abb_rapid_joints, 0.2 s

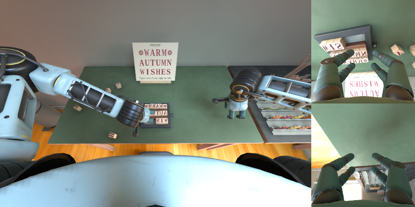R joints 112 81 -127 131 -110 95 -122, 342 -382 118, -4 -39 -92, 99 -12 1, 39, tips 18 -27 131, 19 27 131, -19 28 131, -19 -27 131. L joints 94 31 -116 139 50 -76 15, 336 59 89, 38 -8 -92, 19 98 0, 40, tips 18 28 132, 19 -28 131, -19 -27 131, -19 27 131. Torso joints 702. Base. Head 0 60. Camera 119 -1 585, 50 0 -87, 0 -100 0
T_ROB_R: MoveAbsJ [111.8,80.7,-127.0,130.9,-110.3,95.2,-122.0], vmax, fine, tool0;
T_ROB_R: g_MoveTo 38.6;
T_ROB_R: Set_thumb [18.4,-27.4,130.8];
T_ROB_R: Set_index [18.6,27.4,131.3];
T_ROB_R: Set_middle [-18.6,27.7,131.3];
T_ROB_R: Set_ring [-18.6,-27.4,130.8];
T_ROB_L: MoveAbsJ [94.3,30.9,-116.2,138.6,50.4,-76.2,15.3], vmax, fine, tool0;
T_ROB_L: g_MoveTo 39.8;
T_ROB_L: Set_thumb [18.4,28.4,131.6];
T_ROB_L: Set_index [18.6,-27.6,131.2];
T_ROB_L: Set_middle [-18.6,-27.4,131.3];
T_ROB_L: Set_ring [-18.6,27.4,131.3];
Set_torso [702.3];
Set_base [0.0,0.0,0.0];
Set_head [-0.1,60.1];

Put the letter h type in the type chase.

T_ROB_R: MoveAbsJ [111.7,80.7,-127.1,130.9,-110.5,95.0,-121.9], vmax, fine, tool0;
T_ROB_R: g_MoveTo 39.4;
T_ROB_R: Set_thumb [18.4,-27.5,130.7];
T_ROB_R: Set_index [18.6,28.3,131.3];
T_ROB_R: Set_middle [-18.6,27.4,131.4];
T_ROB_R: Set_ring [-18.6,-27.2,130.7];
T_ROB_L: MoveAbsJ [89.9,29.6,-112.8,137.6,55.3,-90.2,41.8], vmax, fine, tool0;
T_ROB_L: g_MoveTo 40.1;
T_ROB_L: Set_thumb [18.4,29.0,131.6];
T_ROB_L: Set_index [18.6,-27.7,131.1];
T_ROB_L: Set_middle [-18.6,-27.2,131.4];
T_ROB_L: Set_ring [-18.6,27.7,131.4];
Set_torso [703.3];
Set_head [0.1,60.1];
